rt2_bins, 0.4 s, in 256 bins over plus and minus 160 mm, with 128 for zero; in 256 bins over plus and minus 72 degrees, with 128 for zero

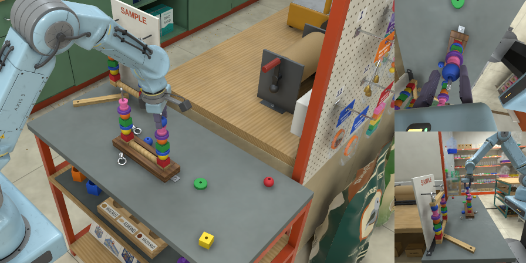R 547 -71 206, 5 -8 -100, -87 -49 0, 40. Camera -66 -765 963, 57 51 -65, 68 -73 2

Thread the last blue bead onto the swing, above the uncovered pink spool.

0 125 130 136 128 128 128 98
